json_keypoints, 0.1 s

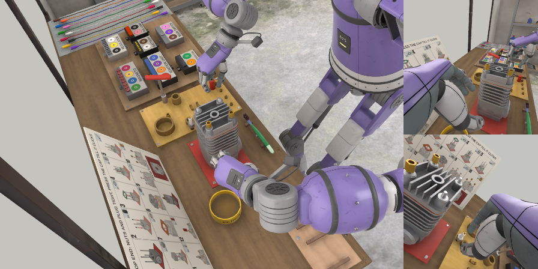R 410 -114 180, 5 0 -100, 100 6 5, 11, tips 15 28 124, 15 65 126, 7 43 74, -10 40 66. L 488 178 214, -40 -48 -78, -64 76 -13, 49, tips 15 -15 124, 24 -78 126, 6 -79 125, -10 -41 66. Base. Camera 678 537 891, -18 -57 -80, -89 43 -11
{"right": {"points": [404.3, -114.4, 300.3, 394.4, -114.9, 179.7, 425.3, -113.0, 181.2], "thumb": [15.2, 28.0, 124.4], "index": [15.4, 65.1, 125.5], "middle": [6.6, 43.0, 73.5], "ring": [-10.1, 40.0, 66.1]}, "left": {"points": [535.6, 235.5, 308.2, 465.8, 204.3, 209.4, 509.9, 152.2, 218.7], "thumb": [15.3, -14.7, 124.3], "index": [23.9, -78.4, 125.7], "middle": [6.4, -78.9, 125.5], "ring": [-10.2, -40.6, 65.9]}, "base": [0.0, 0.0, 0.000]}

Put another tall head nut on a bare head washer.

{"right": {"points": [396.7, -147.0, 254.6, 386.6, -148.4, 134.0, 417.6, -144.2, 135.4], "thumb": [15.4, 27.7, 124.4], "index": [15.8, 65.1, 125.5], "middle": [5.8, 43.4, 73.0], "ring": [-10.1, 40.0, 66.2]}, "left": {"points": [535.7, 235.4, 308.3, 465.9, 204.3, 209.5, 510.0, 152.3, 218.8], "thumb": [15.3, -14.2, 124.3], "middle": [6.4, -78.9, 125.6], "ring": [-10.2, -40.8, 65.3]}, "base": [0.0, 0.2, 0.000]}
